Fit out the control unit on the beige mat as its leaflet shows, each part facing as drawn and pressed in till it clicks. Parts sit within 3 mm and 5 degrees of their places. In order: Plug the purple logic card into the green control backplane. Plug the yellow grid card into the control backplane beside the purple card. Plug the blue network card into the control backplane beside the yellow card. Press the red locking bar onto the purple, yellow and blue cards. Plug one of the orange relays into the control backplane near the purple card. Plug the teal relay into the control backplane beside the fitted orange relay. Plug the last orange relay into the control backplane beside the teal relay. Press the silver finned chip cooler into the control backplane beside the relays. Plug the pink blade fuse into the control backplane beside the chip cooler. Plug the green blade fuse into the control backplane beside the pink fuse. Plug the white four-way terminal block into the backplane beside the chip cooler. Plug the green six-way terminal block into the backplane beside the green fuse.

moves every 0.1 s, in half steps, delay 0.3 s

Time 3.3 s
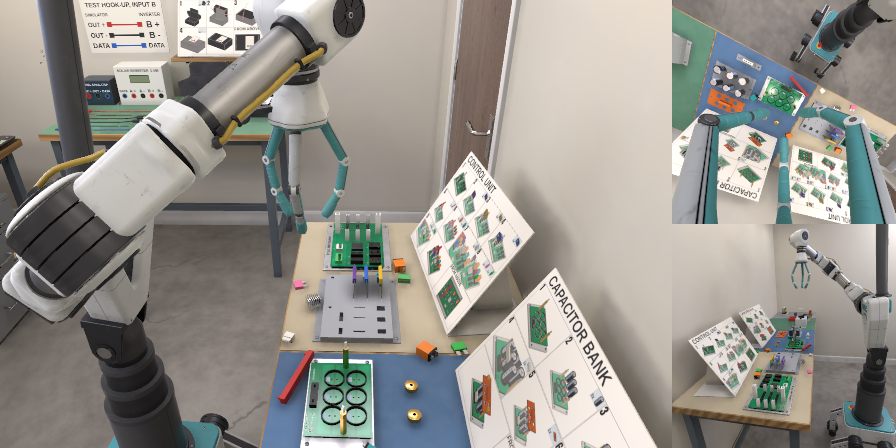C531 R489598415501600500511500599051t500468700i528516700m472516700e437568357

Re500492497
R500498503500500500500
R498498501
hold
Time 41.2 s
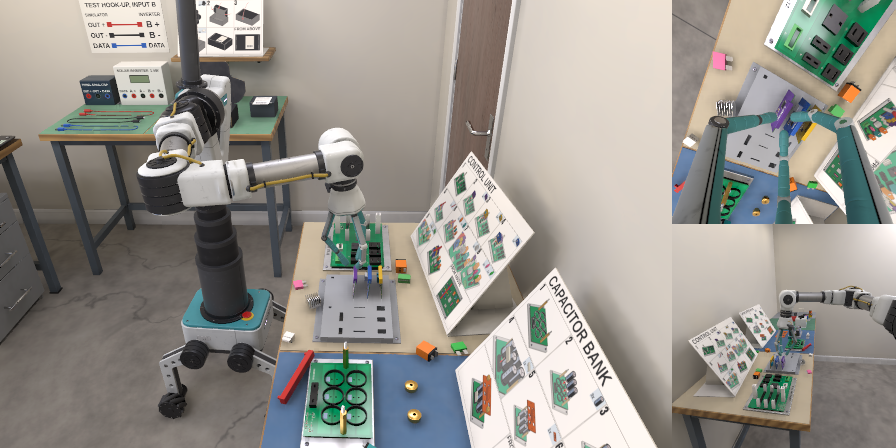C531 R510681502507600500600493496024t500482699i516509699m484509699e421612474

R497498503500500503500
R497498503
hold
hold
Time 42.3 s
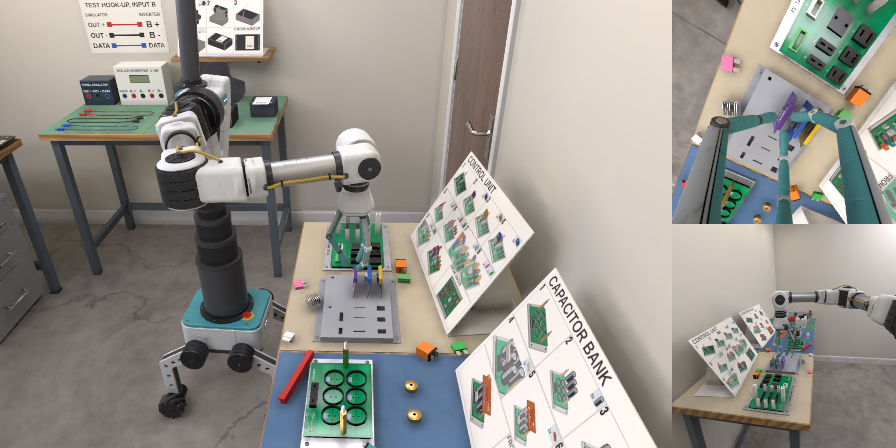C531 R511682502498600500600502496025t500481700i516509700m483509700e426611475

R498526501
R498520501
R498512501t500504500i498498500m503498500
Rt500507500i496497500m505497500
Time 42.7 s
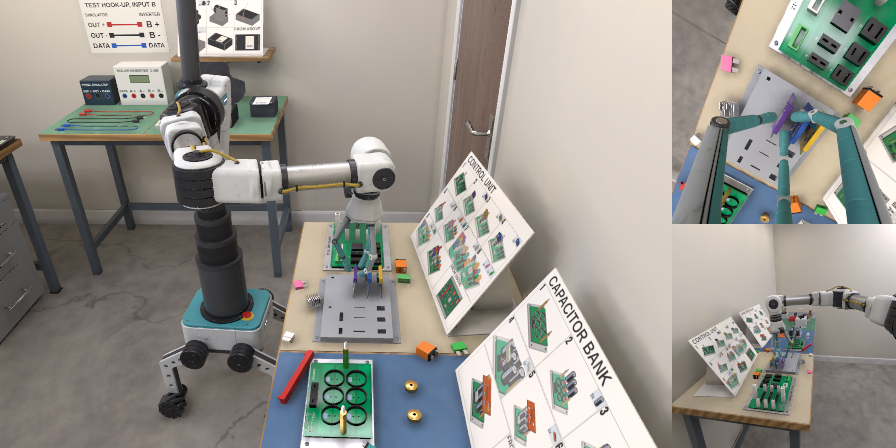C531 R512687502490600500599510496025t500481700i516509700m483509700e433612478

Rt500507499i496497500m505497499
Rt500507500i495498500m505497500
Rt500501499i495498500m505497500
Ri495497500m500500499
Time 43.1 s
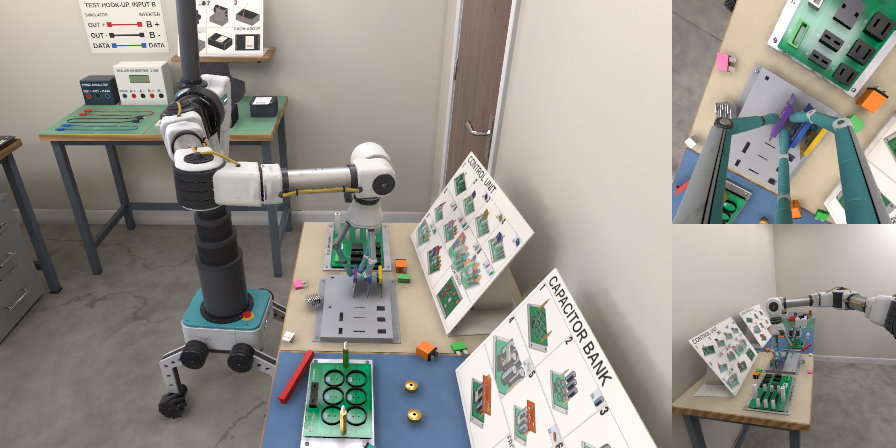C531 R512689502490600500599510496015t500486700i513507700m488507700e433613477

Ri495497500m499500499
Ri495496500
Rt500501500i494496499
Rt500504499i495496497m504498499
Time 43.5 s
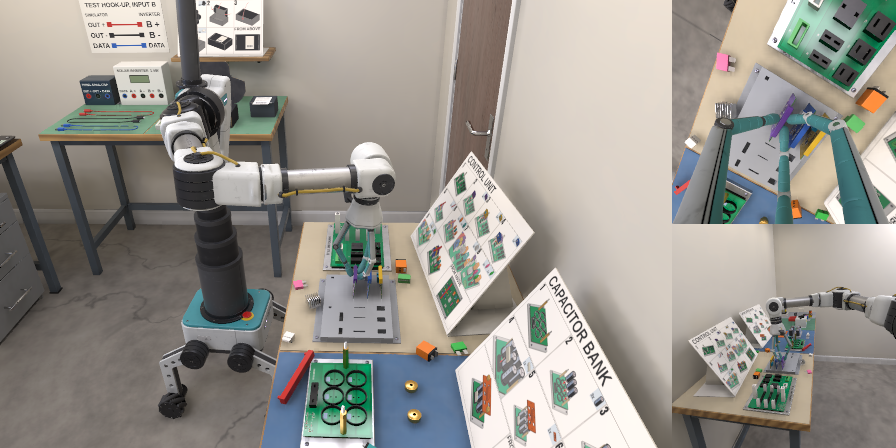C531 R512689502490600500599510496011t500486700i509506700m490506699e433613477

Rt500510497i488492494m512493496
Rt500516494i481488490m518490492
Rt500517493i481487490m516490492
Rt500518493i481486490m515490493
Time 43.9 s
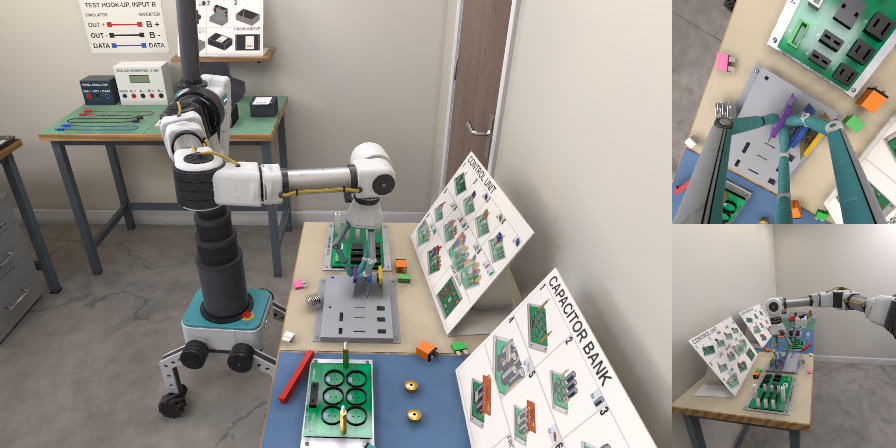C531 R512690502491600500599509496006t500486700i504504699m493505698e433613477

Rt500517494
Rm514489493
Ri482485490
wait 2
R497474503
R498450507
R503430529
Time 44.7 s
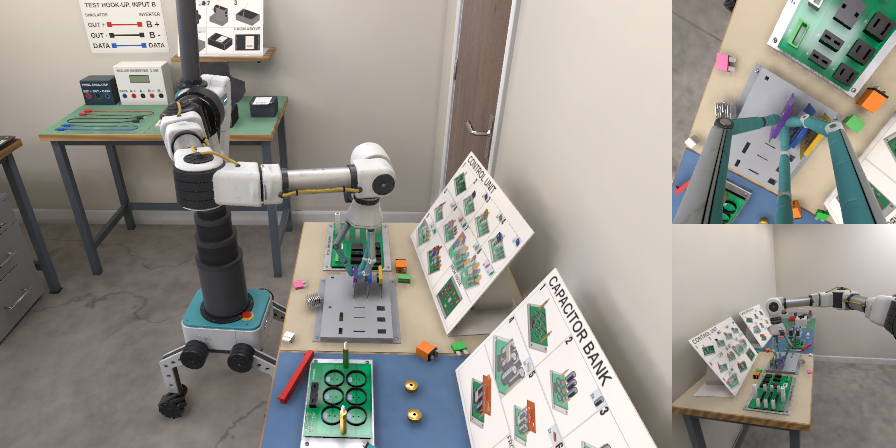C531 R512690502490600500599510496004t500488699i503504699m494505698e433613477

R507428556499500496500
R512440588499500496500
R515452611501500494500i483484490m514488493e541478519
R515466624
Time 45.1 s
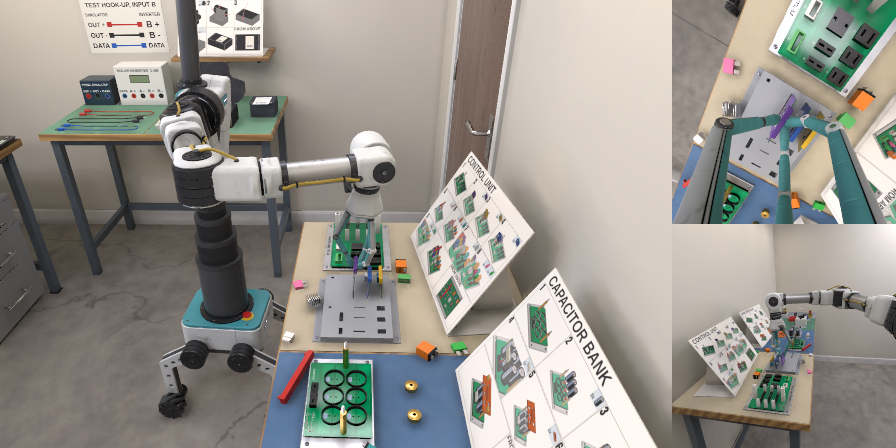C531 R512682504491600500599509496004t500488699i503504699m494504698e433611478

R515474630500500497500
R516482631500500497500
R517484633501500494500
R517488633e568486543
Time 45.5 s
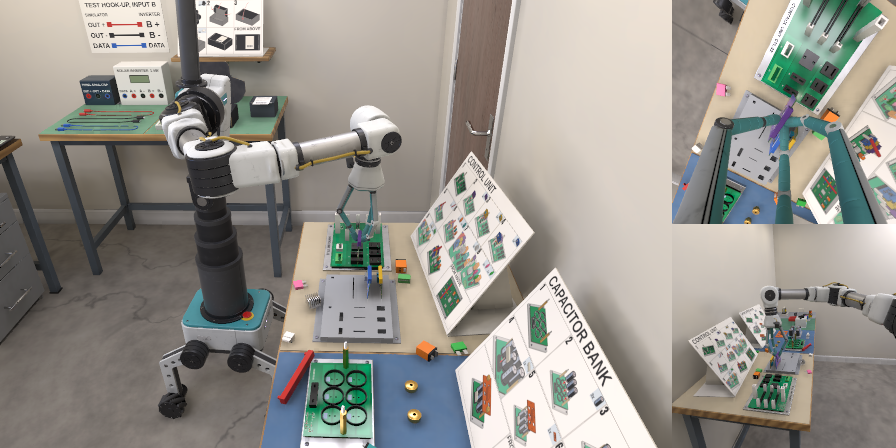C531 R516674525494600500600506496004t500488699i503504699m494504698e443607482

R516492631502498496500i483483490e569488547
R516498628502498496500e570490551
R517502623501500494500e566492552
R514510607501500494500
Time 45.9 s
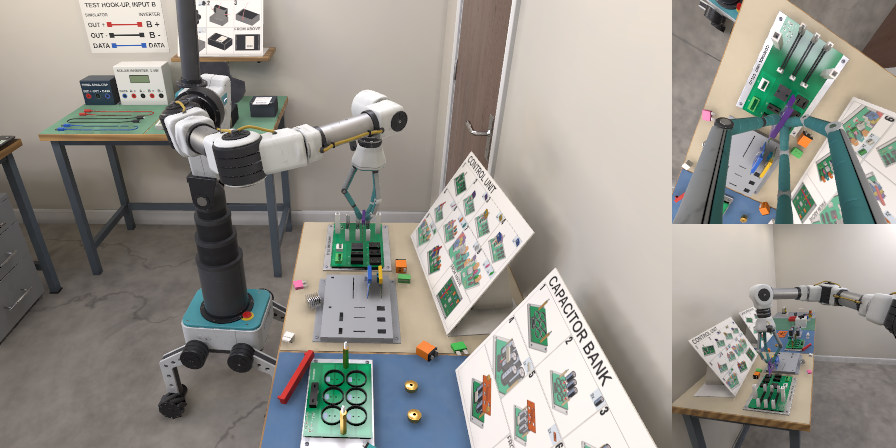C531 R519672545496600500600504496004t500488699i503504699m494504698e452605487

R508516583501500494500
R503516552i484483490
hold
R498500507503500497500
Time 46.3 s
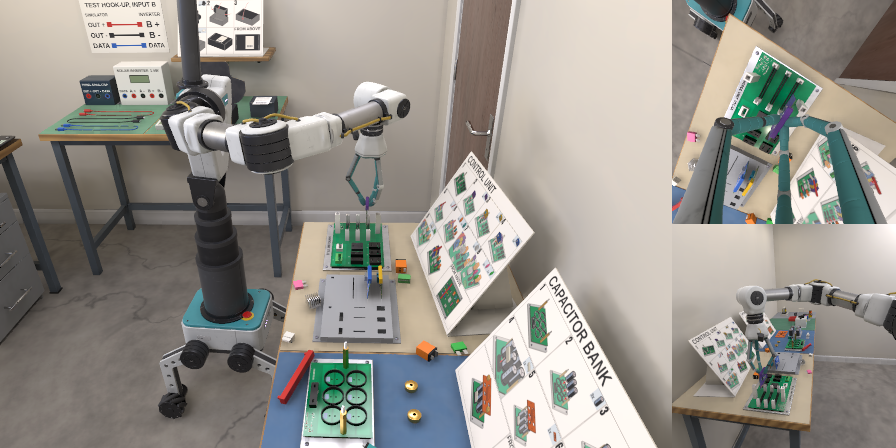C531 R522673565499600500600501496003t500488699i503504699m494504698e464603497

hold
R498498501i484482490m513489493
hold
hold
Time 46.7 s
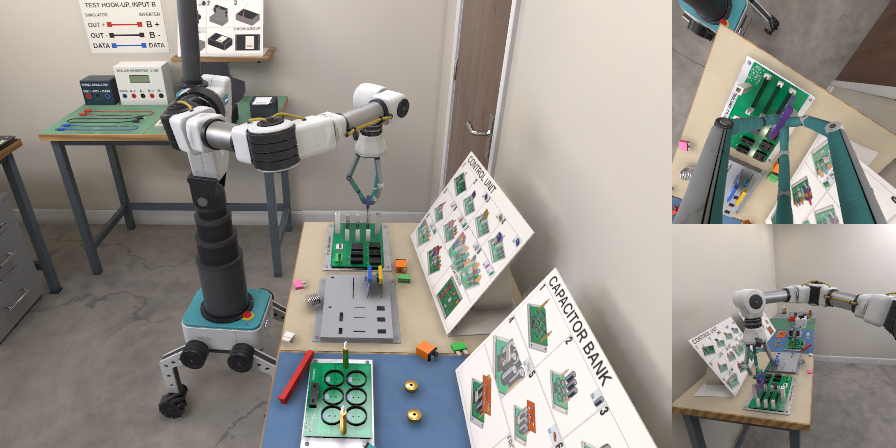C531 R523675569500600501600500497003t500488699i503504699m494504698e467603500

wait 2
R500504503497498500500
R501510504496496501500m512489494
R501512504
R500512503
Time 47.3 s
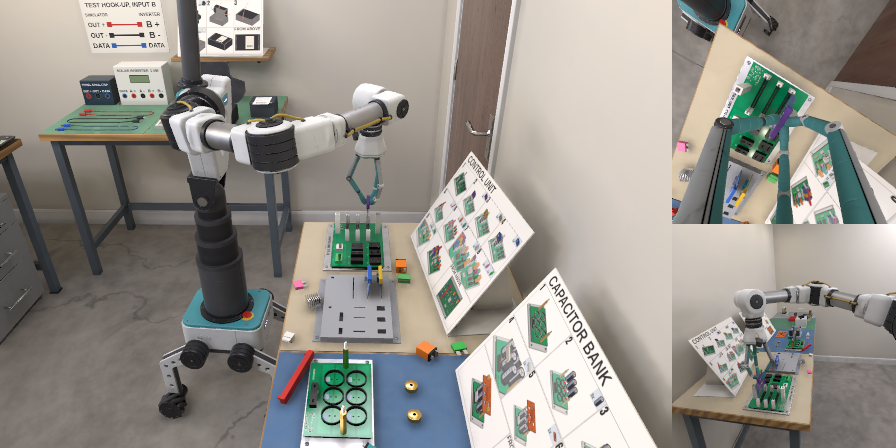C531 R523675569500600501600500497003t500487699i503504699m494504698e467604499

R498510501
R498510501
R498506501
hold
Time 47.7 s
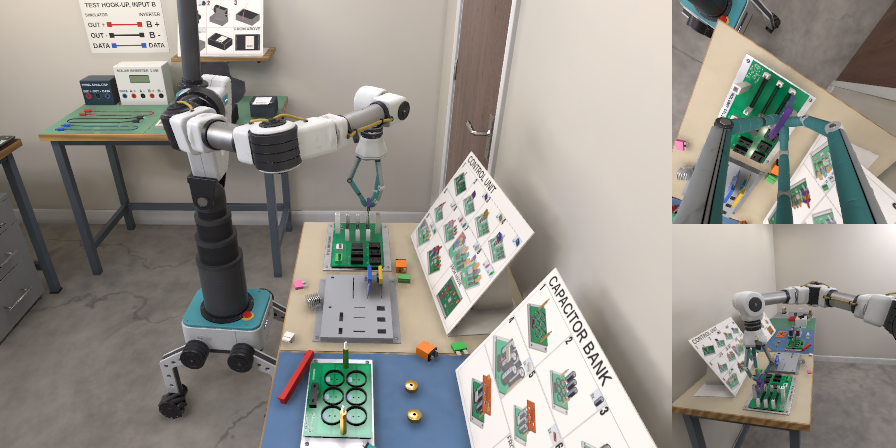C531 R524677569500600500600500498003t500487699i503504699m494504698e468604500

hold
R497498503i485481491m511490495
hold
hold
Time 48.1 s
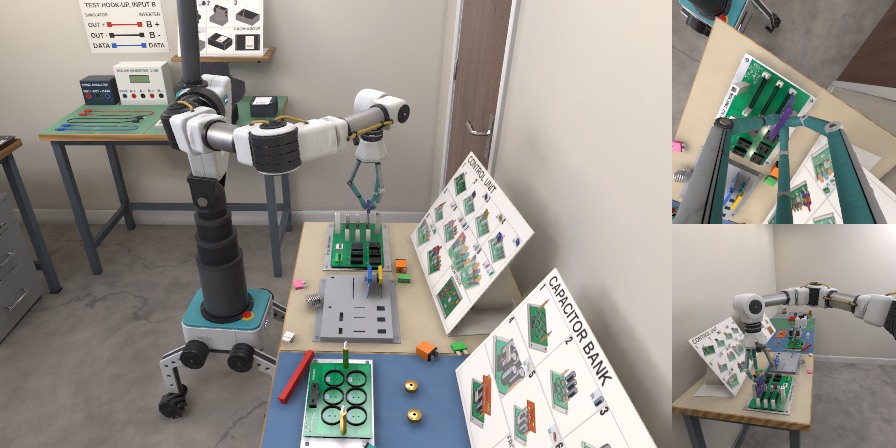C531 R524679569500600500600500498003t500487699i503503699m494504698e468605500

R498508501t501529488i474475482m523483487
R498516501t501539481i463469471m535476477
R498526501i462468470m536476476
R497528503m535476477
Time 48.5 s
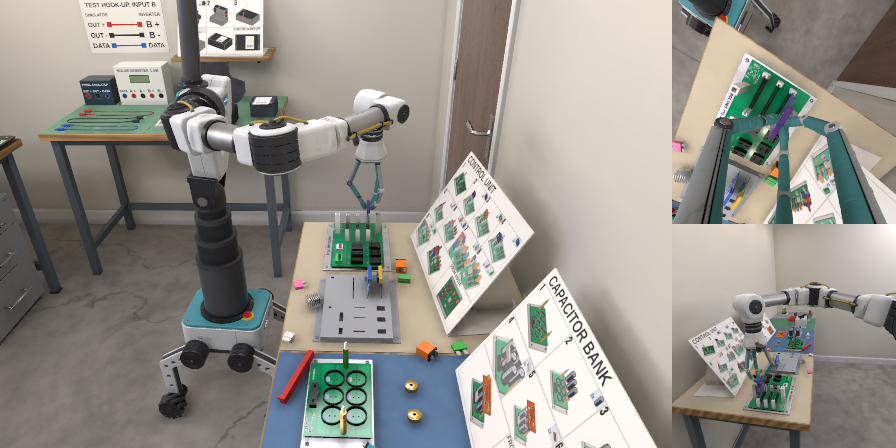C531 R523679569500600500600500498003t500487699i503503699m494503698e468605500

R497528503t501537482
R497526503
R498526501
R498528501
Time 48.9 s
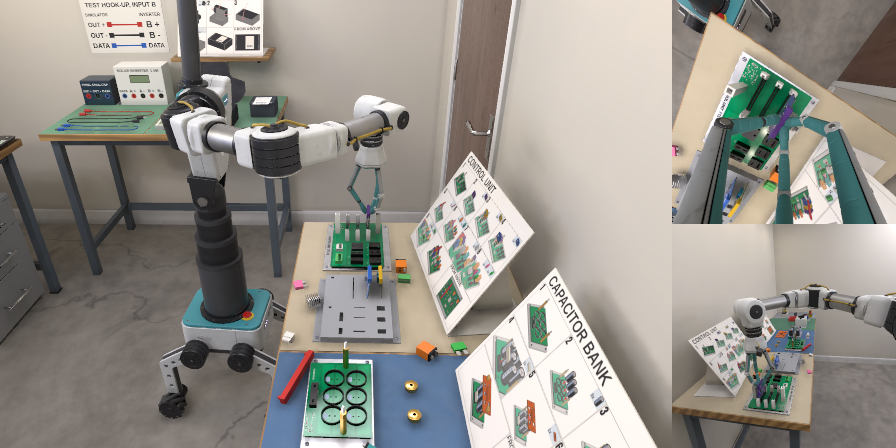C531 R523684569500600500600500498002t500488698i502503699m495503697e468607500

R498528501m539477474
R498532501
R498532501i459475471m539477475
hold
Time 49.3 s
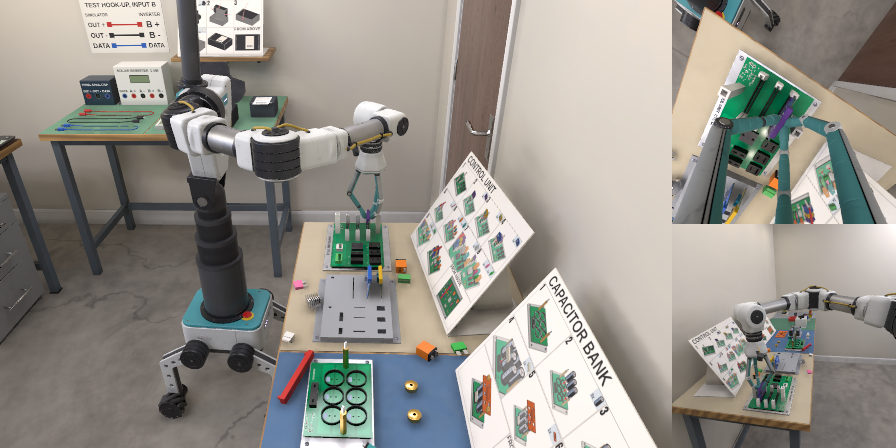C531 R523687569500600500600500498001t500488698i502503698m495503697e469609500

hold
hold
R501520502t500529488i467478479m531481482
R501512502t500519493i478485488m520487490e499498498
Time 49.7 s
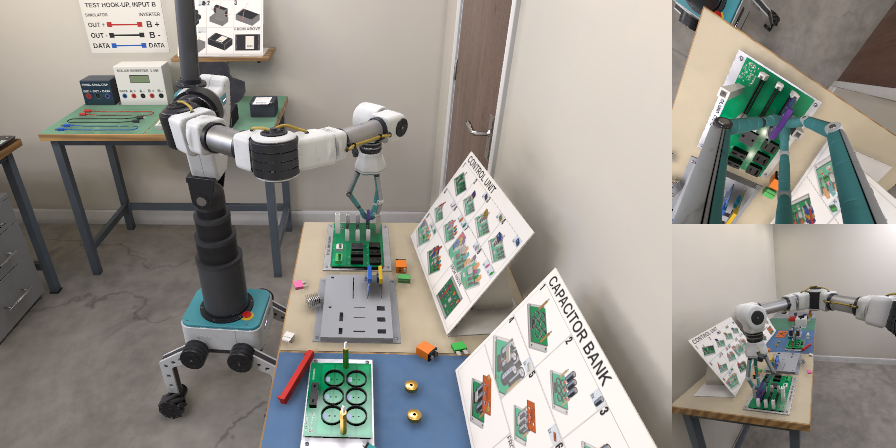C531 R523688569500600500600500498001t500489697i502504698m495504696e469610500

R500508503t500507498i492495497m507495498
R498504501t500500499i500500501m501500500
R498500501t500499500i501500500m500501500
R498496501i501500499m499500499
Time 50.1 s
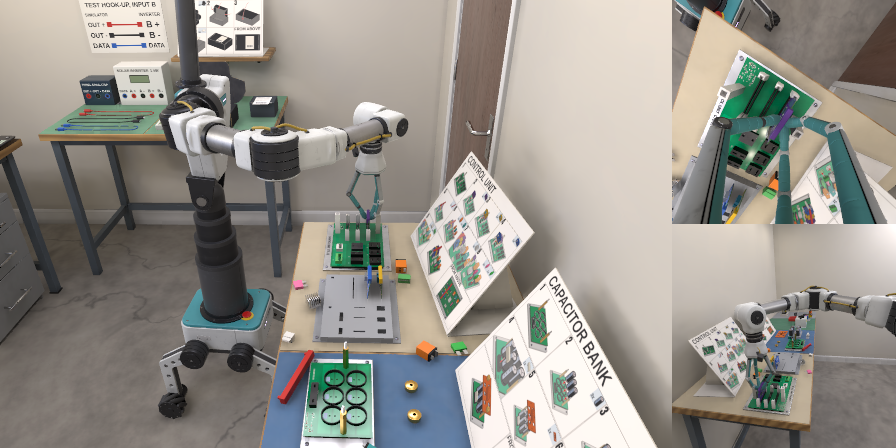C531 R523688569500600500600500498003t500488697i502504698m495504697e469609500

R497492503t500499500i501500499m499500500
R497492503m499500500
hold
hold
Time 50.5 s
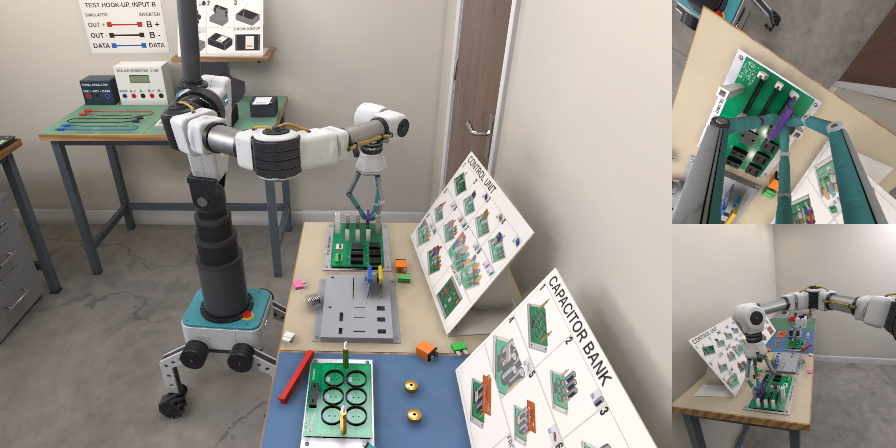C531 R523688569500600500600500498008t500485698i504505698m493505697e469609500

hold
R498476501
R498456501t500498500i503501500m497502500
R497442503t500490501i514507500m490506501
R498444504t500490502i515507501m489506502
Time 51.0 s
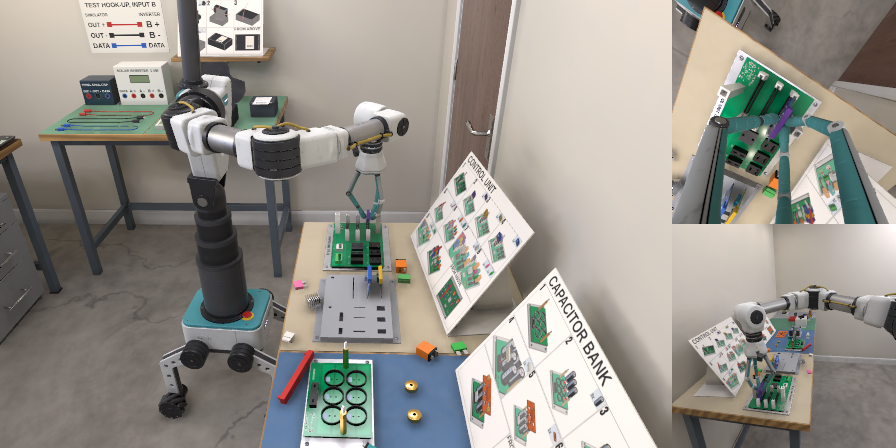C531 R523687569500600500600500498009t500484697i505506698m492505697e469608500

R498462504m492504502
R500480503t500500501i504501501m496502501
hold
Ri501500500
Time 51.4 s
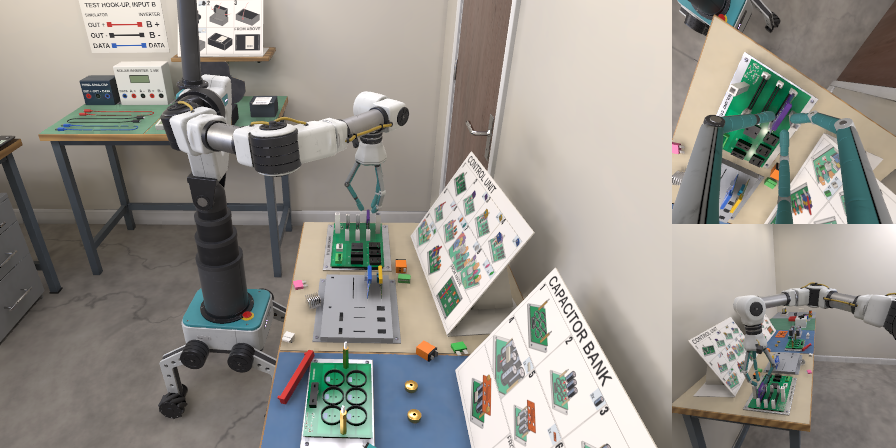C531 R523680569500600500600500498030t500476699i516511699m483510698e468605500

Rm499500500
hold
B499497500
B495488500
B489474500
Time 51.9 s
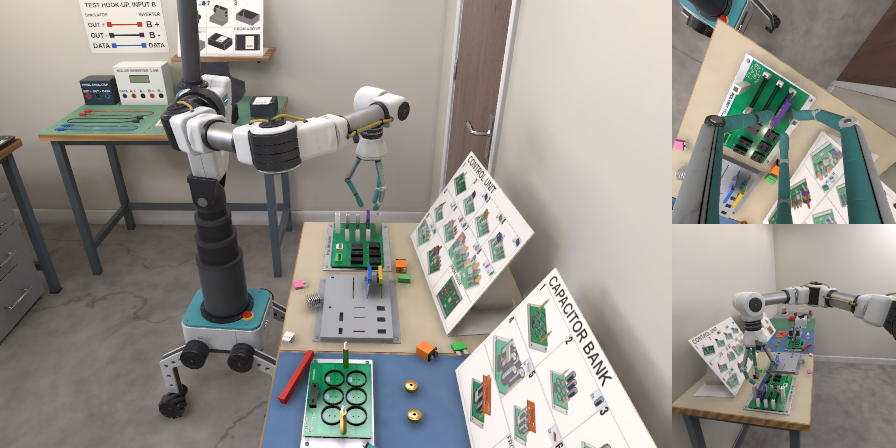C531 R523677569500600500600500498036t500476700i521513699m479512699e468604500

B483459501
B479449501
B477444500
B477445500
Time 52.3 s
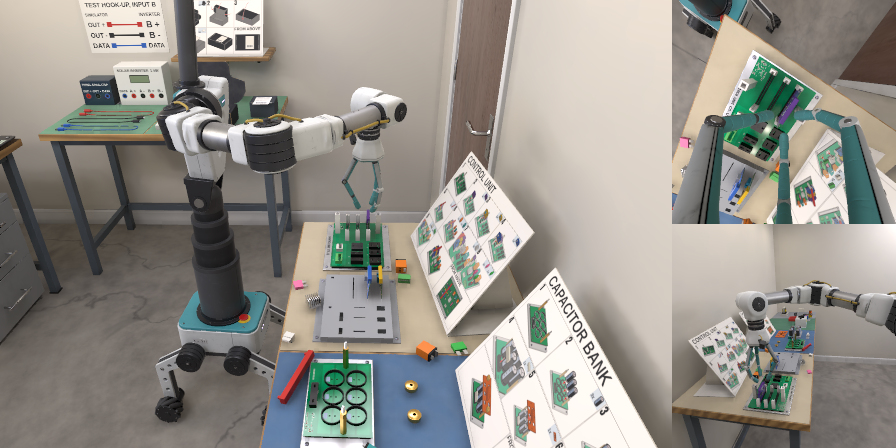C531 R520677564500600499600500498036t500476700i521513699m479512699e465604495

B479449500
B482458500
B486469500
B492482500
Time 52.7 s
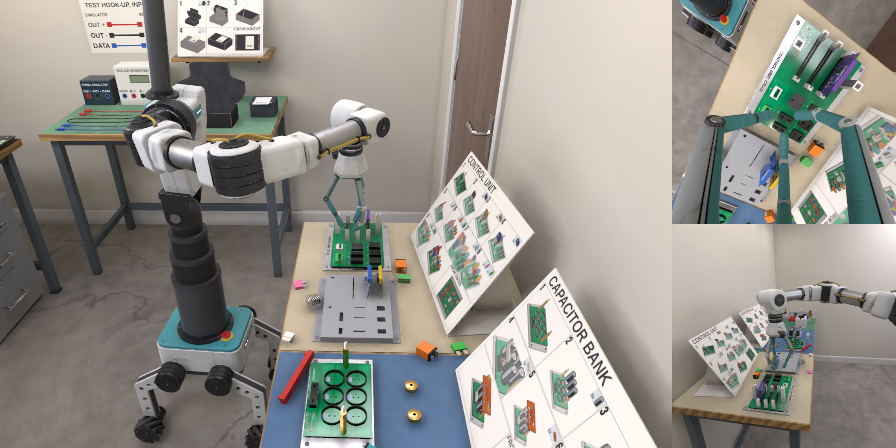C531 R506678537500600500600500498036t500476700i521513699m479512699e451605468

hold
hold
hold
hold
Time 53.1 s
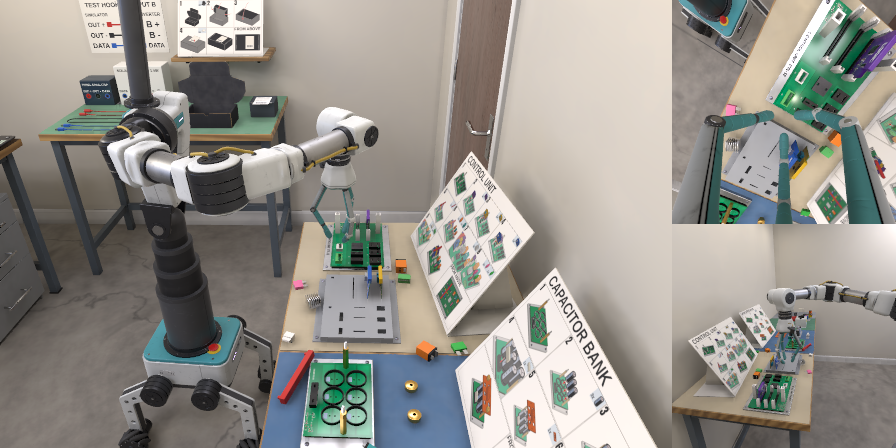C531 R501677528500600500600500499036t500476700i521513699m479512699e447604461

hold
hold
hold
hold
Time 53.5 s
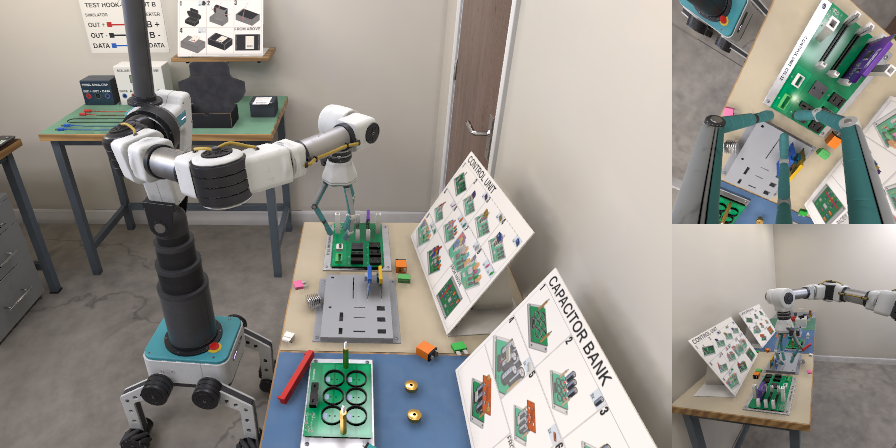C531 R502677530500600499600500499036t500476700i521513699m479512699e447604461

hold
hold
R519488482t500505500i497498500m503498500
R541482459500502500500i496497500m504498500
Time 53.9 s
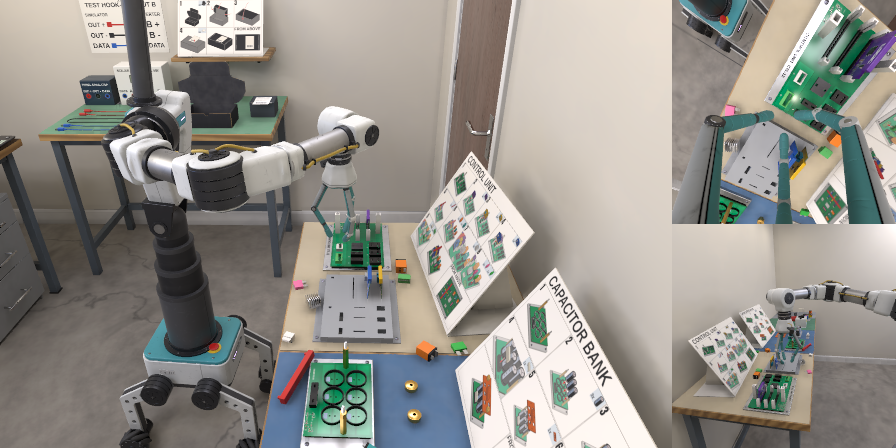C531 R502677529500600500600500498036t500476700i521513699m479512699e447604460

R570482431t500504500m504498500
R585492414t500503499i497498499m503498499
R595504405500502500500t500503499i497498499m503498499
R595516405t500501500i499499500m501499500
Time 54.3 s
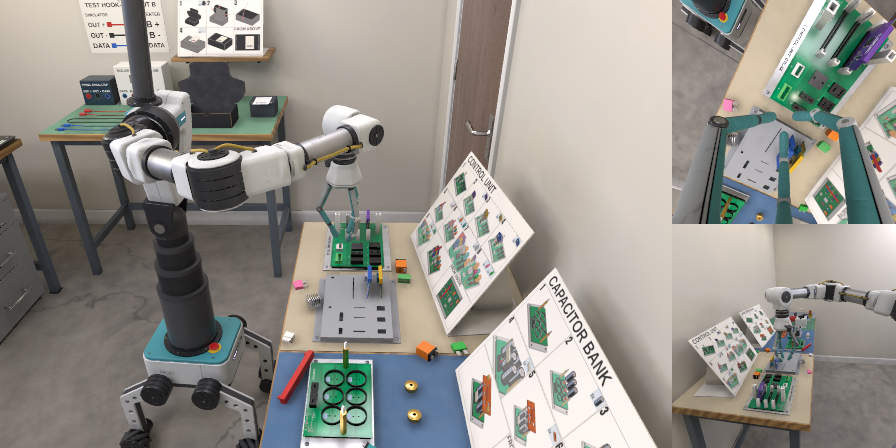C531 R506676525500600500600500498028t500480700i518510699m482510699e446604460

R581526419499504498500t500501500i498499500m502499500
R561532438t500498501i501501501m499501501
R534524465
R514512486
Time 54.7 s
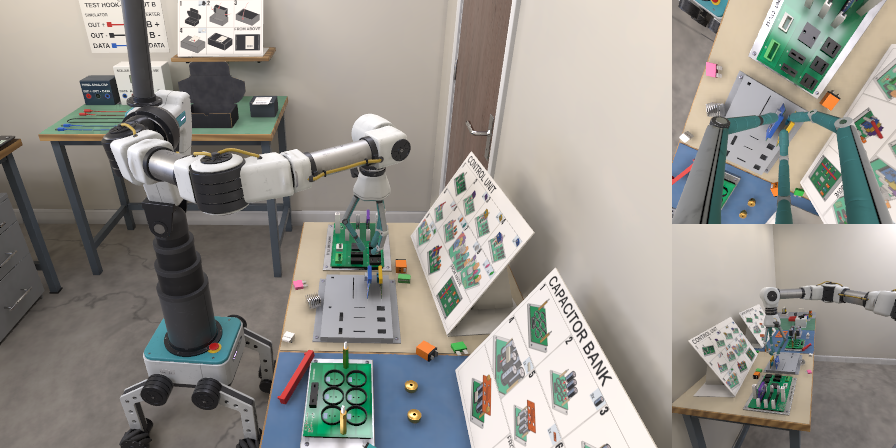C531 R522677509499600501600501497022t500483699i515509699m485509699e447606460

hold
hold
hold
hold
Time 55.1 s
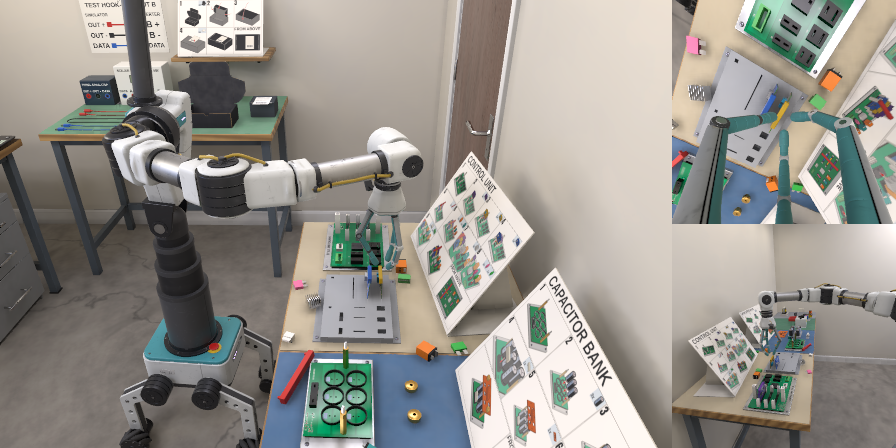C531 R528681502499600500600501496024t500481700i516509700m484509699e449609462

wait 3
R498496501
hold
hold
R493506498499500493500
R487516497499500486500
R485522497500500484500
R489524499e482510481
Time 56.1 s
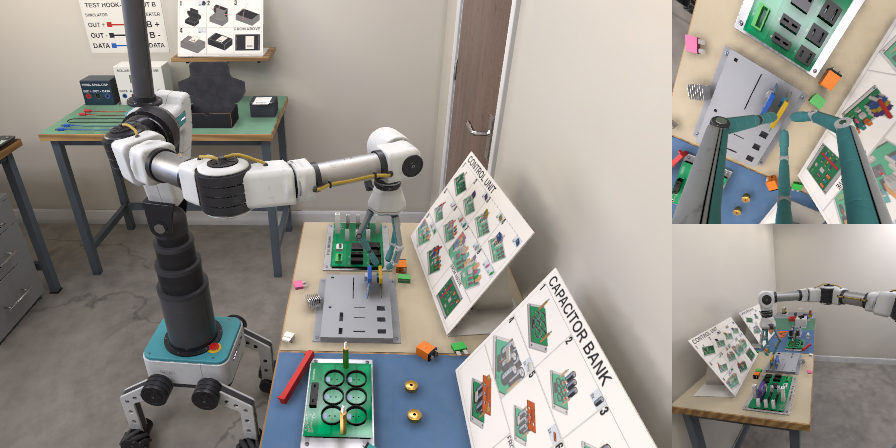C531 R528681502500600500600500496024t500481700i516509700m484509699e449609462

R496526501e495508494
R498526501
R497520503
R497510503t500503500i498498500m502498500
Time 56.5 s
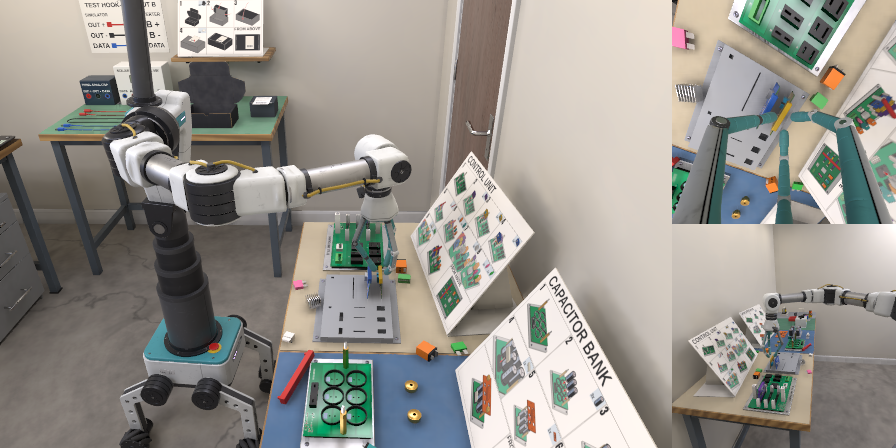C531 R527686501507600500600493496024t500481700i516509700m484509699e444610457

R498504504t500506500i496497500m504497500
Ri496497500m504497500
Rt500506500i495498500m504498500
Rt500501500i495498500m505498500
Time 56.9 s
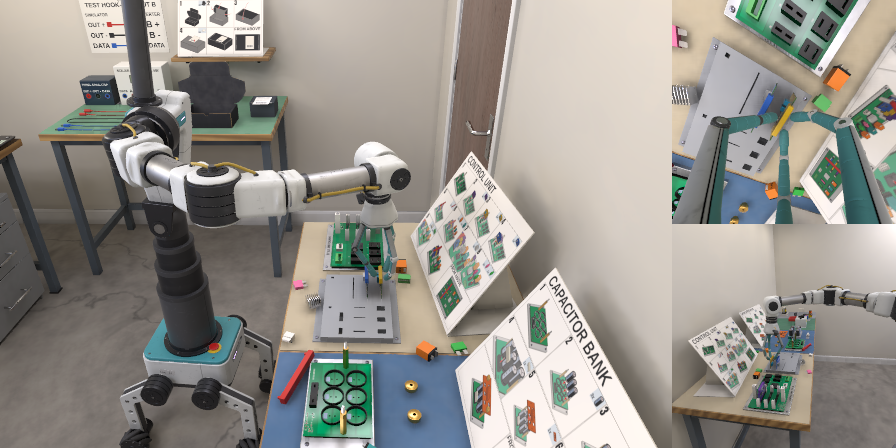C531 R527689501507600500600493496021t500483700i515508700m485508699e444611457

Ri499500500m505497500
Rm505496499
Rm505496499
Rt500503499i498498499m502498499
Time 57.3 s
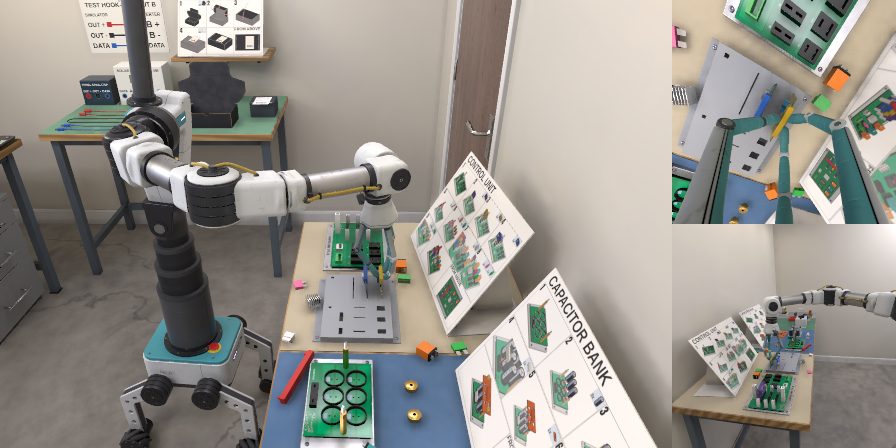C531 R527689501507600500600493496012t500487700i510507700m490507700e444611457

Rt500509497i491494496m508494496
Rt500515494i483490493m516490492
Rt500519493i481488491m520487490
Ri485488493m517487491
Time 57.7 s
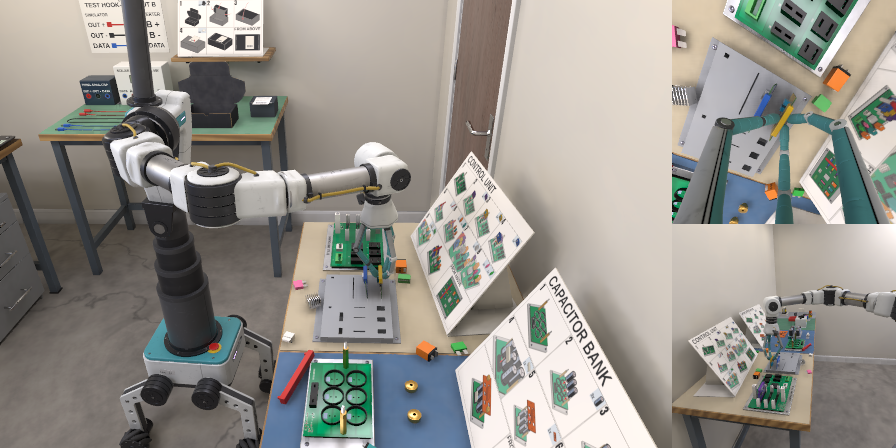C531 R527689501507600500600493496010t500486700i509506699m492505700e444611457

Ri486488493m516486492
Rt500516494
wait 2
R498470501t500517494i487487493m515485492
R497442505
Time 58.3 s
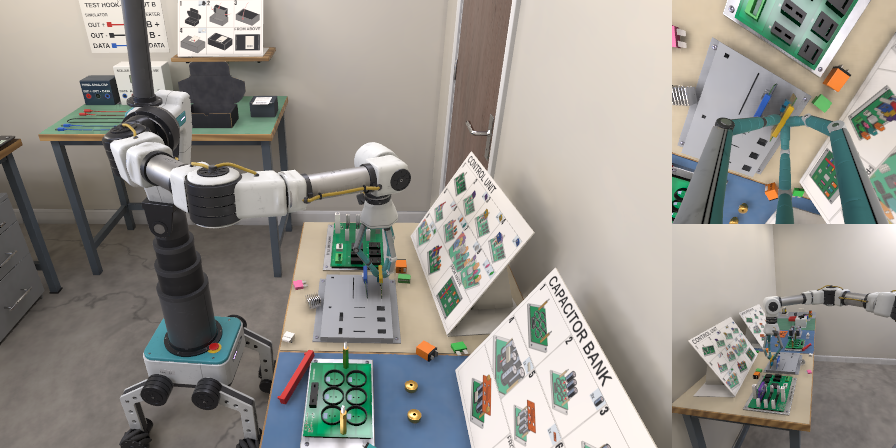C531 R527689501507600500600493496004t500488699i505505698m496505698e445611457

R496416524500500500500
R489406550500500503500
R484414582
R480428609500500503500i487487493m514484492
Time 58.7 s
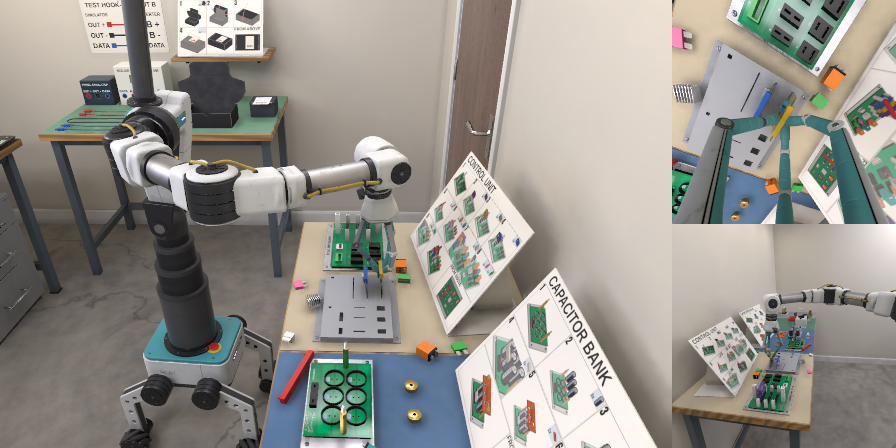C531 R527682502508600500600492496004t500488699i505504698m496504699e444608457

R477446627500500503500
R474460637501500504500e544472557
R474472639e546476563
R474482639500500503500i488487494m513484492
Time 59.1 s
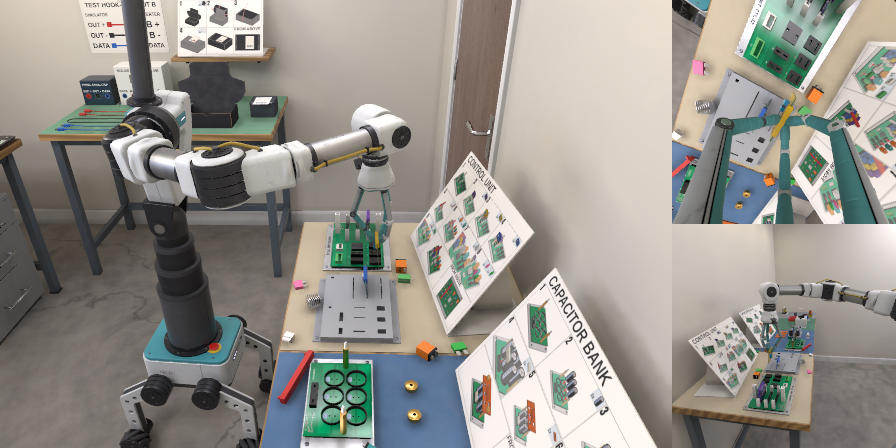C531 R525670515506600500600494496004t500488699i505504698m496504699e448604462

R472492641500500503500
R474504639
R474516637501500504500i484490492m518489491
R476526630
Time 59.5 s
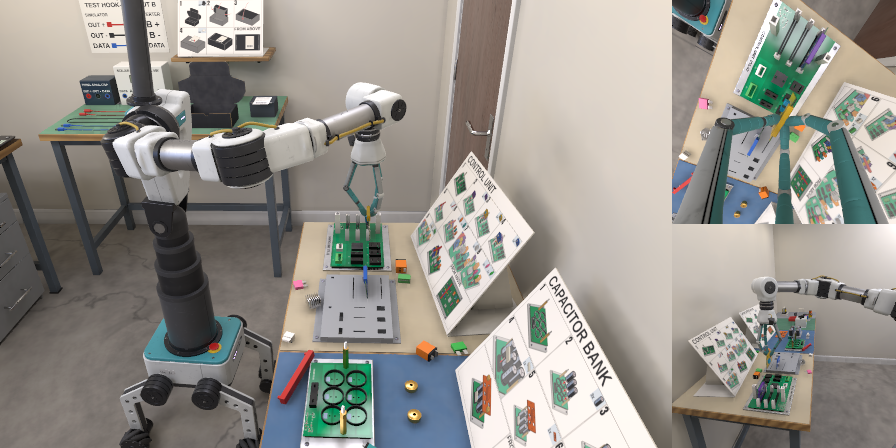C531 R520666542504600500600496495004t500488699i505504698m495504699e458598476

R479540604503500503500
R485548574
R491538540501500502500
Ri484488492m517487491
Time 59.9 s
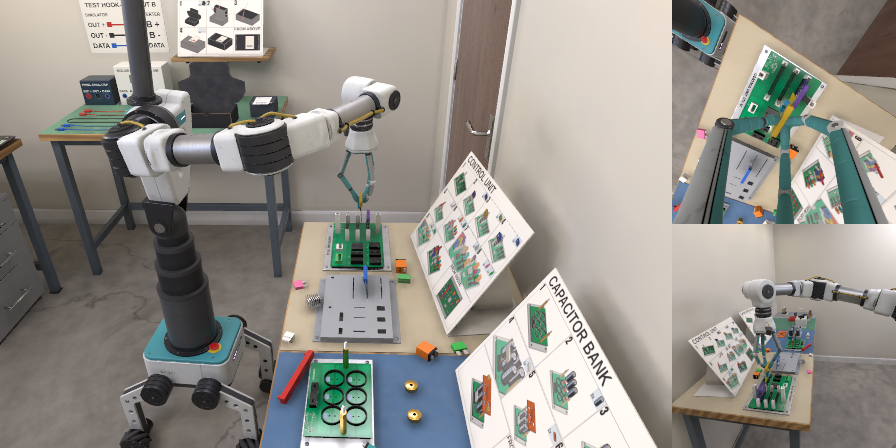C531 R517670564502600500600498495004t500488699i505505698m496505698e466600490

R497504505
hold
hold
hold
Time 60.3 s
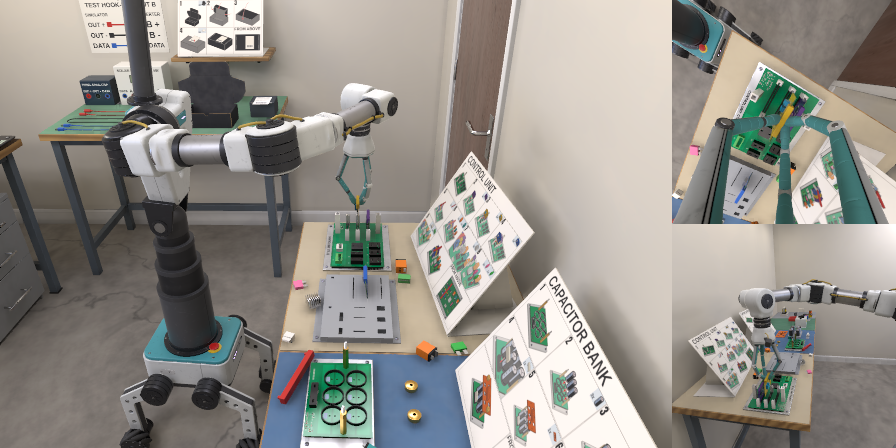C531 R516675569501600500600499495004t500488699i505505698m496505698e468603493

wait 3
R500502503501500502500
R501506502504500505500
R501510502
R500510500
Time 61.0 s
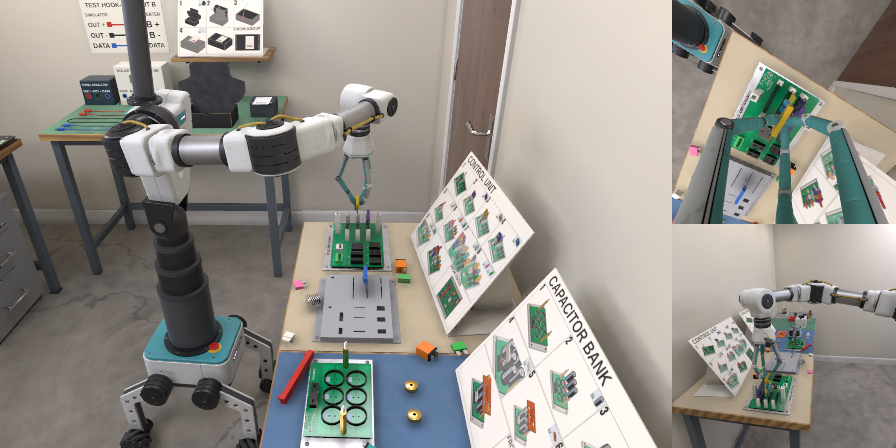C531 R516675569501600501600499495004t500488699i505505698m496505698e468603493

R497510503
R497510503
Rm517486491
hold
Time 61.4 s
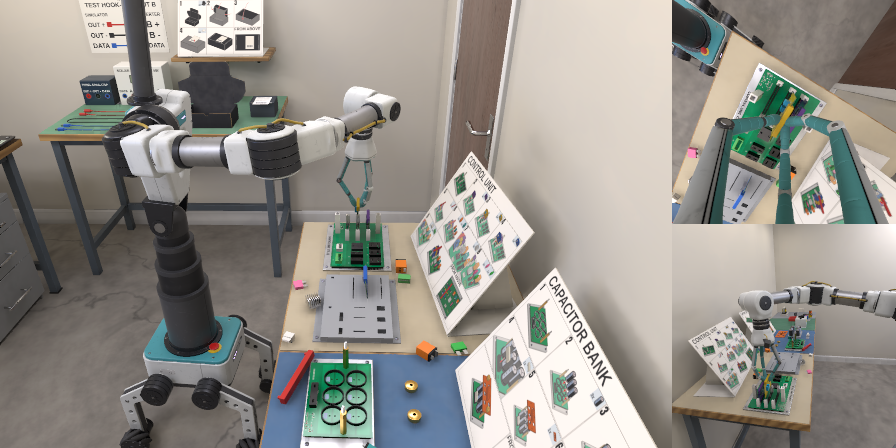C531 R516677569499600502600501495004t500488699i505505698m496505698e468605492

hold
R497498503
hold
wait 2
R498508501498500501500t500521492i480485489m521483488
